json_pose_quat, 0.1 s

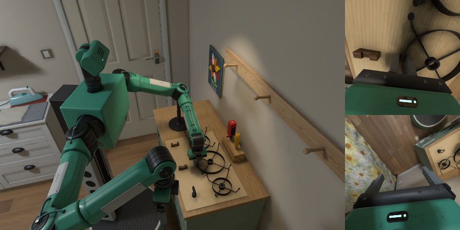R 477 -485 472, 0 -1 -100, 0 100 -1, 110. L 544 75 25, -1 1 -100, 93 37 0, 20. Base. Camera 603 -915 1195, -15 77 -62, 99 15 -6
{"right": {"position": [0.477, -0.485, 0.472], "rotation": [0.000, -0.001, 1.000, -0.003], "gripper": 0.110}, "left": {"position": [0.544, 0.075, 0.025], "rotation": [0.004, -0.561, -0.828, -0.001], "gripper": 0.020}, "base": [0.000, 0.000, 0.000]}

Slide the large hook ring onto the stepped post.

{"left": {"position": [0.544, 0.075, 0.022], "rotation": [0.003, -0.561, -0.828, -0.001]}}
